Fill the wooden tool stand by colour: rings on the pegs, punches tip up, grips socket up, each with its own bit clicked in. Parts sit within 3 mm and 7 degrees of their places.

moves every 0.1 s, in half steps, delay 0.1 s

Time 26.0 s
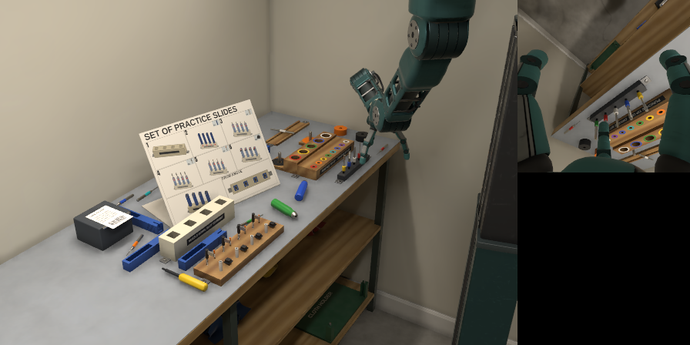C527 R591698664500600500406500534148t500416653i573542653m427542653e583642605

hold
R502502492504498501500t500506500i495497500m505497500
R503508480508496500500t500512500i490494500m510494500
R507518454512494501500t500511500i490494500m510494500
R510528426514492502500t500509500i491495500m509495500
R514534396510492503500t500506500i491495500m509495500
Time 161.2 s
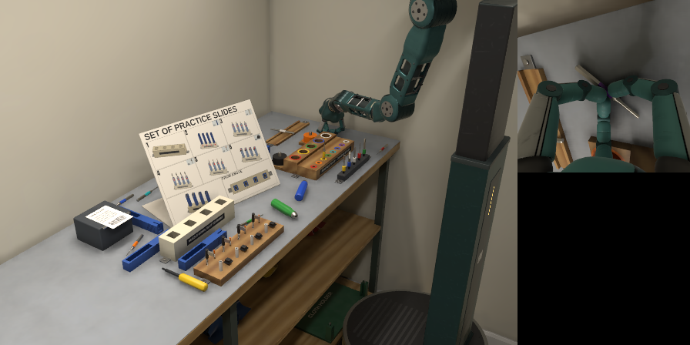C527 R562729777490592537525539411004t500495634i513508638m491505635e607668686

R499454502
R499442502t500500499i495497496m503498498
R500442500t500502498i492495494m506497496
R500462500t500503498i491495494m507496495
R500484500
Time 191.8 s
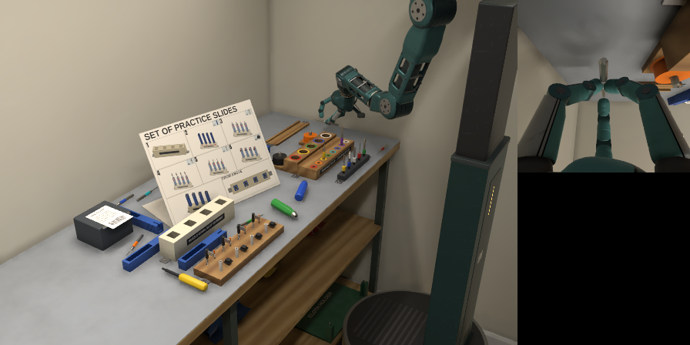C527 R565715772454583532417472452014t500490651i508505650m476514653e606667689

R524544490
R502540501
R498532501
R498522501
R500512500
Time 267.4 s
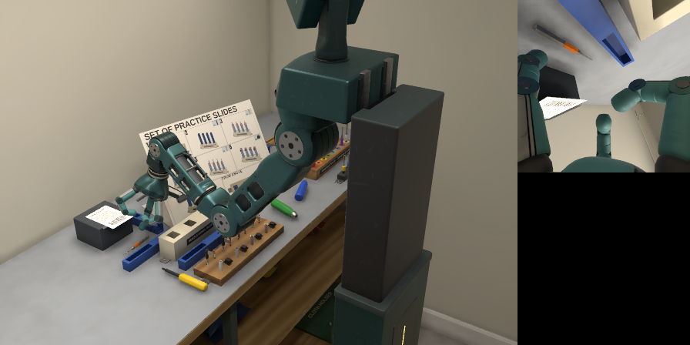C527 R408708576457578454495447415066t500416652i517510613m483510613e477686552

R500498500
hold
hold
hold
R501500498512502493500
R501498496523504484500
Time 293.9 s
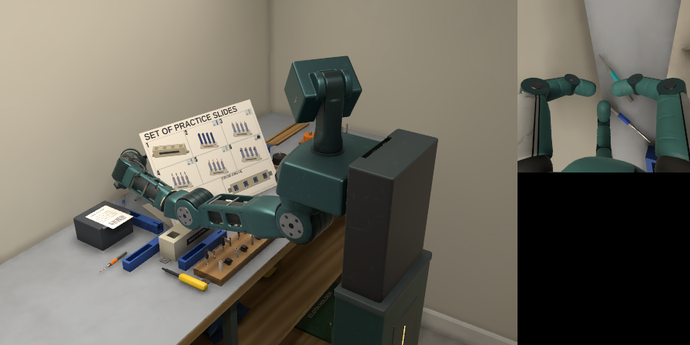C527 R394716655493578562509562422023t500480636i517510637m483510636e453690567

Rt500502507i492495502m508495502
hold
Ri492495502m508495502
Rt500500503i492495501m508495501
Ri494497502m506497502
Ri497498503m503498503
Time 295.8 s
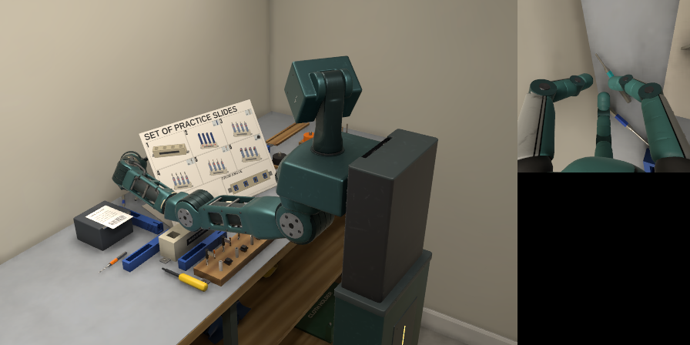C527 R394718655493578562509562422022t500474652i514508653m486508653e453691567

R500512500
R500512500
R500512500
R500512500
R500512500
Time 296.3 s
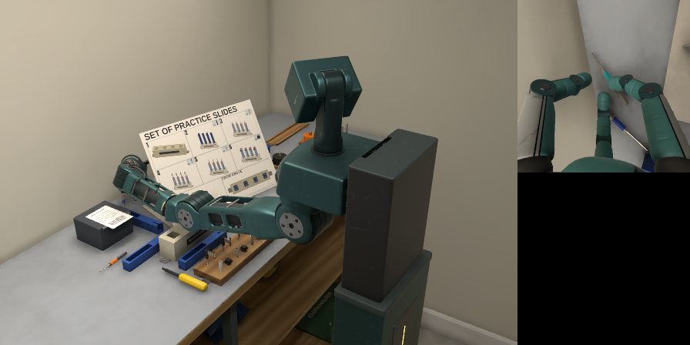C527 R394721655493578562509562422022t500473653i514508653m486508653e453692567

R500512500
R500512500
R500512500
R500512500
R500512500
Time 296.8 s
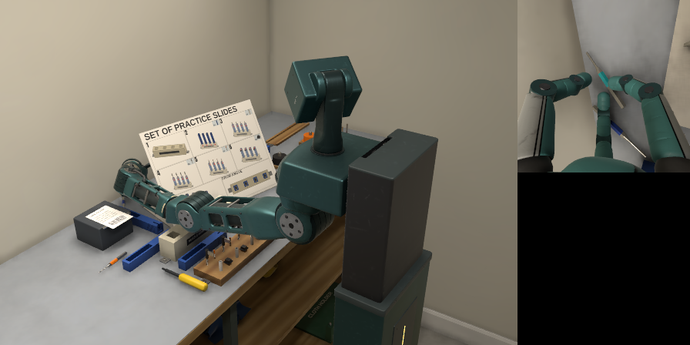C527 R394725655493578562509562422022t500473653i514508653m486508653e453692566

R500510500
R500510500
R500500500i502501500m498501500
hold
Ri504502501m497502501
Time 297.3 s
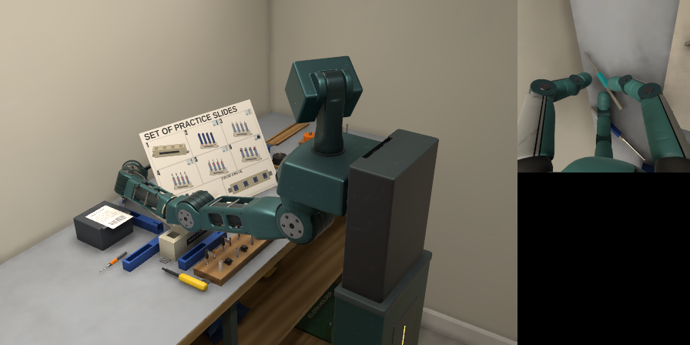C527 R394725655493578562509563423021t500473653i513507652m487507652e453692566

R500500500i502501501m498501501
hold
Rm499501502
Ri492495496m508495496
hold
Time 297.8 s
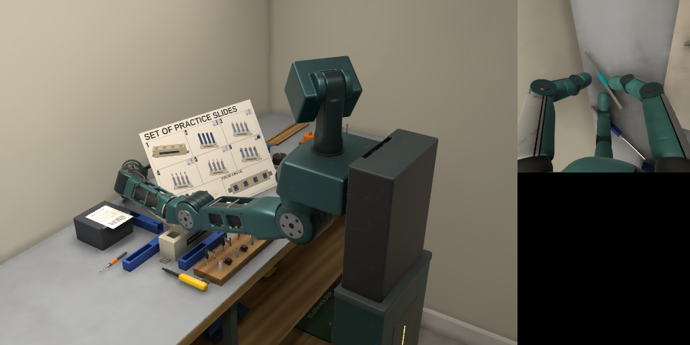C527 R394725655493578562509563423023t500473653i515508653m486508653e453692566

hold
Rm503498498
Ri497498498
hold
hold
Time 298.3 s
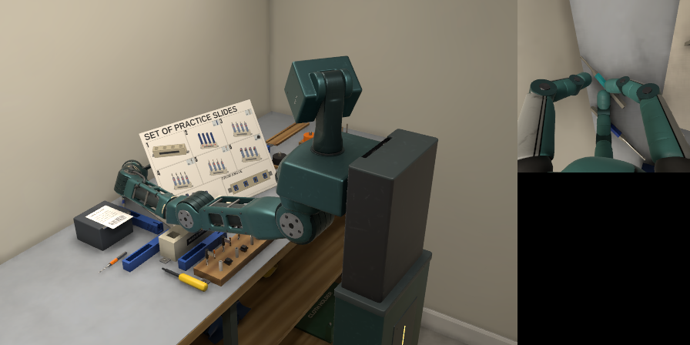C527 R394726655493578562509562422015t500473653i509505650m491505650e453692566

hold
hold
hold
Ri492495495m508495495
hold
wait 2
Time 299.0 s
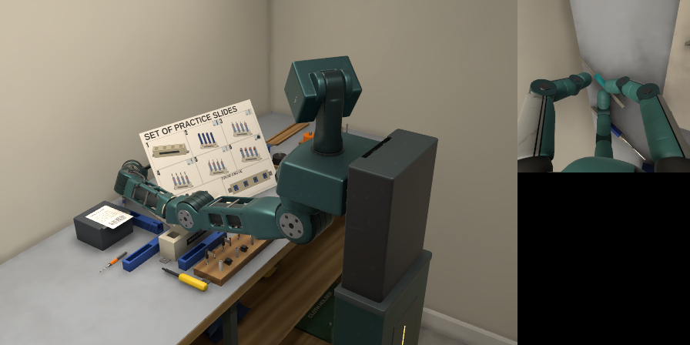C527 R394725655493578562509562422014t500473653i509505650m492505649e453692566

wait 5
R501490498502498501500
R501480498
R500460500
R500448500
R500460500
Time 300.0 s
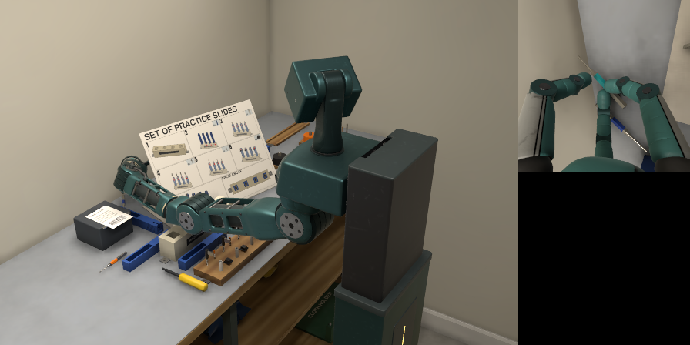C527 R394720655492577563510563423014t500473653i509505650m492505649e453693566

R500484500
R500498500
hold
R501500498501500498500
R496496486502496484500
R488488470507490467500
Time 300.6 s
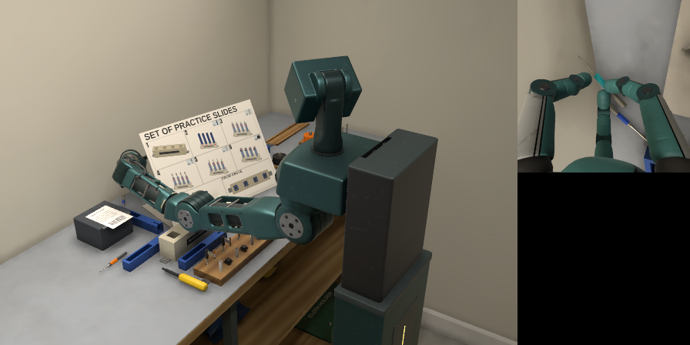C527 R394716655493578563510563423014t500473653i509505650m492505649e453692566

R478470450514486450500
R474454437519484441500
R469428423520490451500
R471414417518500474500
R477416425509512511500
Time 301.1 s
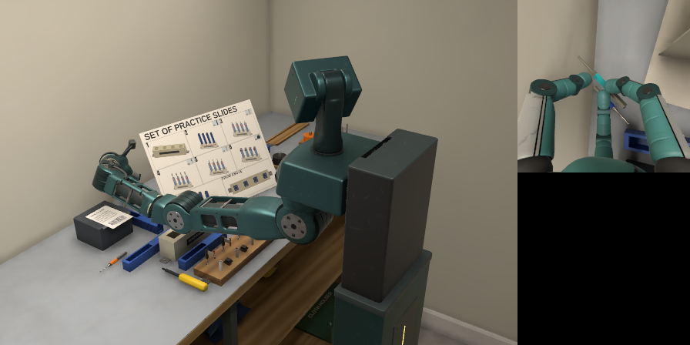C527 R390707642515568572542561433014t500473653i509505650m492505649e446688558

R485434436500520544500
R489456449493522564500
R488474459489520570500
R486484469489518570500
R485486479492518566500
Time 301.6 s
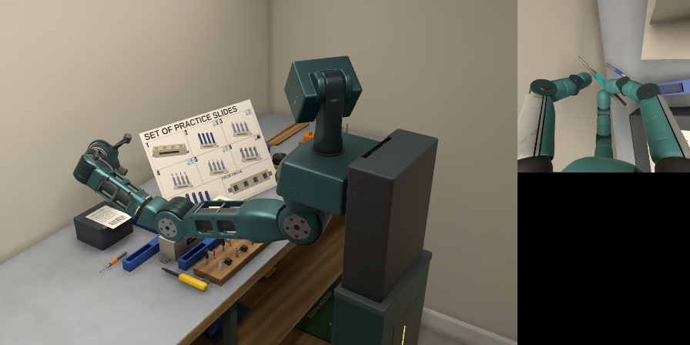C527 R385692628504570571514570430014t500473653i509505650m492505649e442688550

R490486491495514555500
R496488501499510541500
R500492506501506525500
hold
R500500500
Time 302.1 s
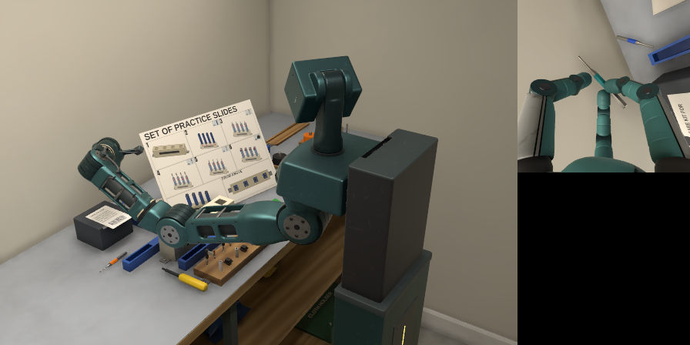C527 R382689624477569569471563428014t500473653i509505650m492505649e443692549

hold
hold
hold
R502498501
R502490501e500490500
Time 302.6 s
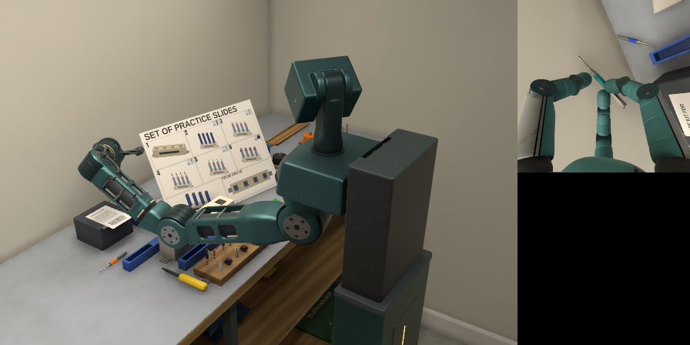C527 R382689624477568569470563428014t500473653i509505650m492505649e443692549

R500480500e500478500
R500470500e500468500
R500462500e500460500
R500452500e500452500
R500442500e498446501
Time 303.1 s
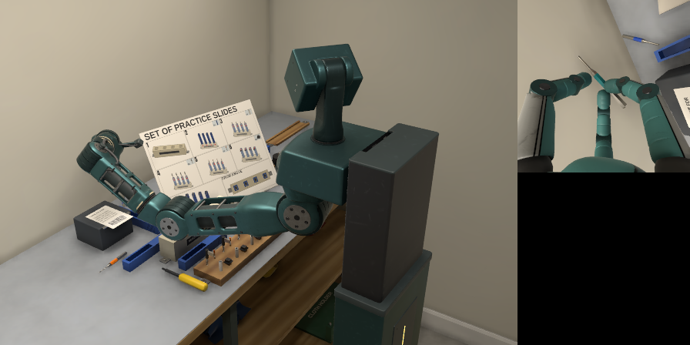C527 R382682624477568569471563428014t500473653i509505650m492505649e443686549

R500442500e498446501
R500446500e498448501
R500452500e500452500
R500454500e500454500
R500454500e500454500
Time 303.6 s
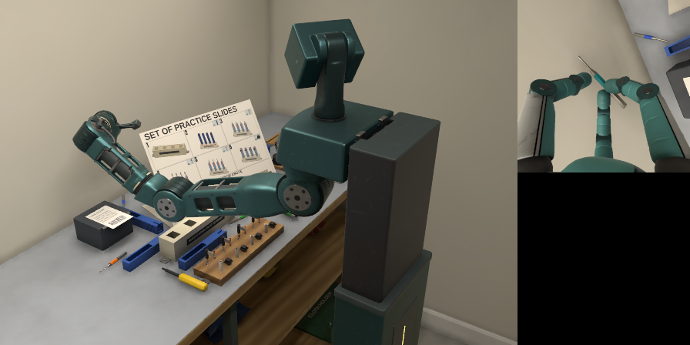C527 R382668624477568569471563428014t500473653i509505650m492505649e443673550

R500454500e500454500
R500452500e500454500
R502456499e500456500
R502456499e500456500
R500452500e500452500
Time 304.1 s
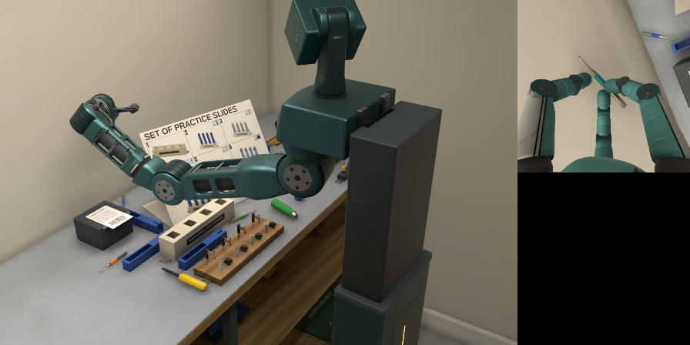C527 R382656624477568569471563428014t500473653i509505650m492505649e443661550

R500452500e500450500
R500452500e500450500
R500452500e500452500
R500452500e500452500
R500454500e500452500
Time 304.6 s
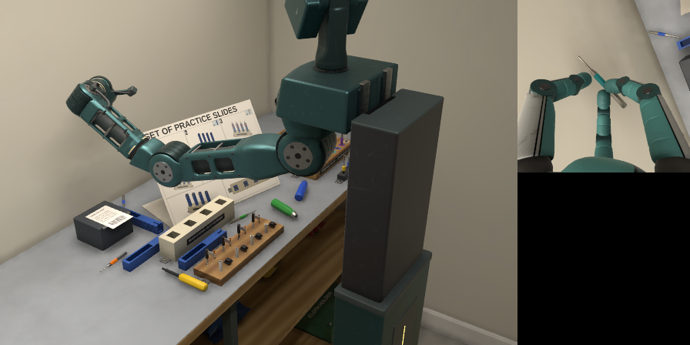C527 R382644624477568569471563428014t500473653i509505650m492505649e443649550

R500454500e500452500
R500454500e500454500
R500460500e500458500
R500468500e502464501
R500480500e502476501
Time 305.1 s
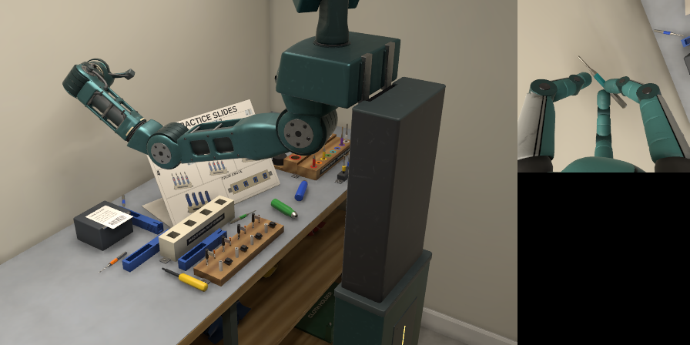C527 R382633624477568569471563428014t500473653i509505650m492505649e443637550

R502490501
hold
R500498500
hold
hold
R523488506500506508500
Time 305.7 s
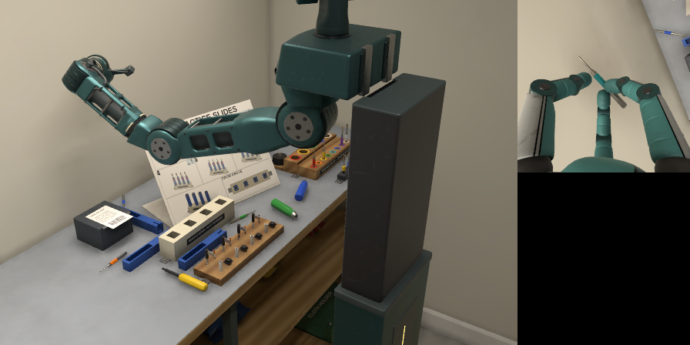C527 R382631624477568569471563428014t500473653i509505650m492505649e443634549

R551480518501514519500
R584490536502522523500
R606510546502528521500
R617530551502530517500
R616542547498530514500
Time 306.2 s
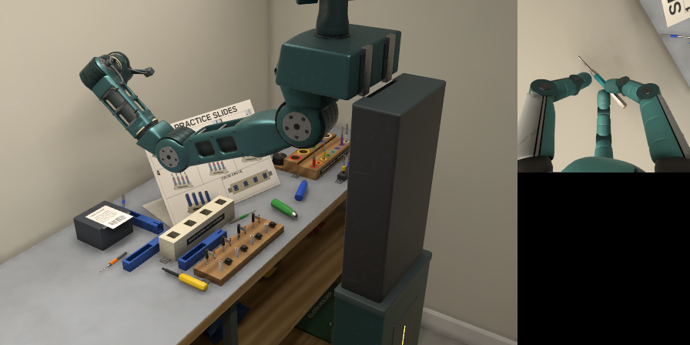C527 R397629630477564573453558434014t500473653i509505650m492505649e449643553

R611552541497528510500
R608558536498526506500
R610564530498526501500
R607568526496524499500
R604574523495524496500
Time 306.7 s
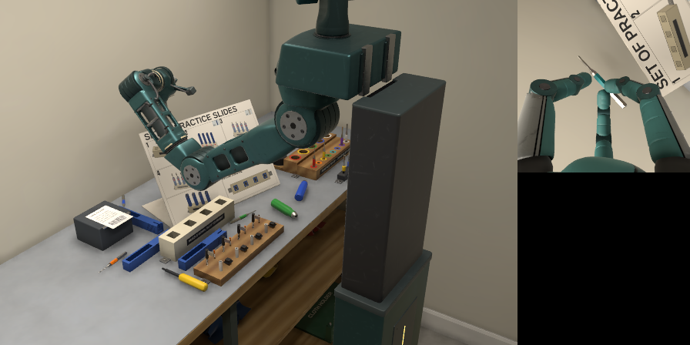C527 R426643641490564576433553447014t500473653i509505650m492505649e462658558

R602578520495522495500
R600582515494522492500
R597584510492520492500
R596586506489518489500
R595588503487518486500
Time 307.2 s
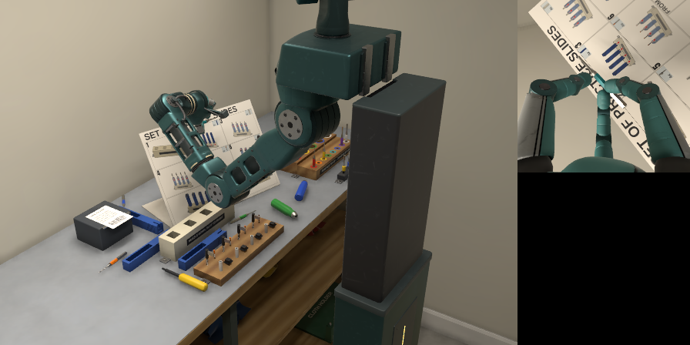C527 R452664645507568573427553458014t500473653i509505650m492505649e476670558

R592592498486518484500
R588594495486518484500
R587594493484516481500
R586596491481514480500
R582598489479514480500
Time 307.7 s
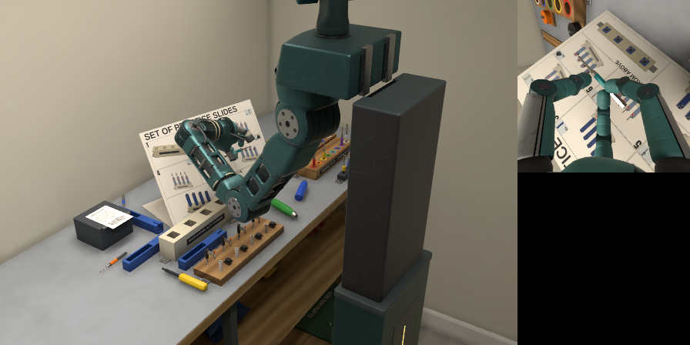C527 R477687645527574562428559462014t500473653i509505650m492505649e488679555

R578602488475512478500
R568602488472510475500
R555600488470506475500
R533580495480504484500
R511558499
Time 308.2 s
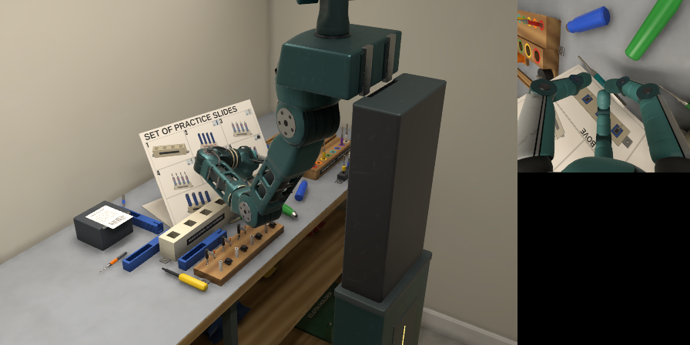C527 R496713641548578541437563454014t500473653i509505650m492505649e494682555

R500540500
R498530499
R500518500
R500510500
R500504500
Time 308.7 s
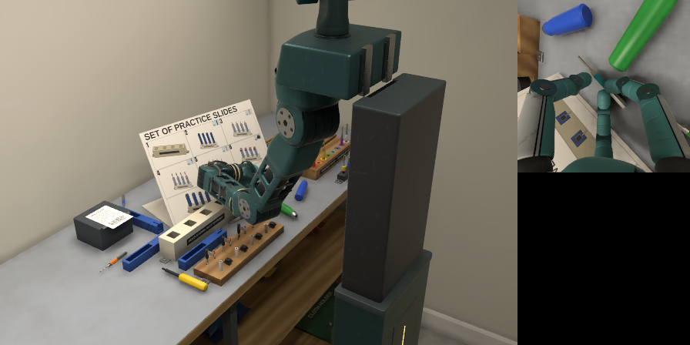C527 R498724641550578538438563453014t500473653i509505650m492505649e494681556

hold
hold
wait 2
R500500500i504502500m496502500
hold
Ri504502500m496502500
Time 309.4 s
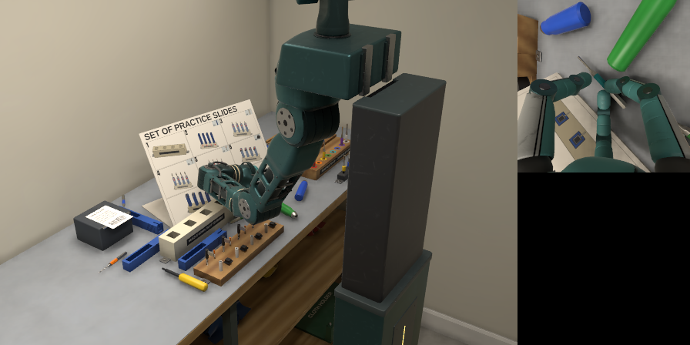C527 R498725641550578538438563453016t500473653i510506649m491505649e494681556

Ri504502500m496502500
Ri506503501m494503501
Ri506504503m493504503
hold
hold
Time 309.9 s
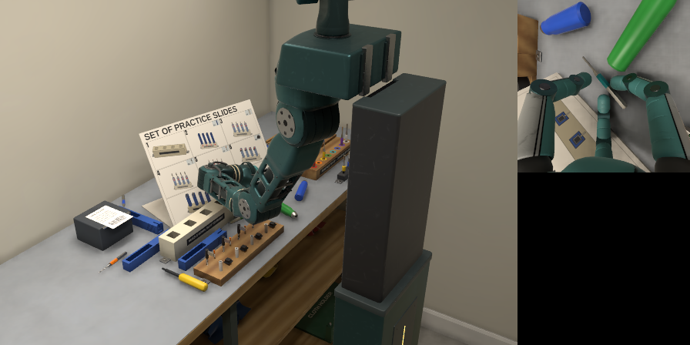C527 R498725641550578538438563453027t500473653i517510651m484509650e494681556

hold
R500490500t500488493i515509493m485509493
R500476500t500493488i510506486m490506486
R500456500t500498485i507504486m493504486
R501444498503500503500t500506490i498499491m502499491
R500448485515502513500t500506496i493496497m507496497
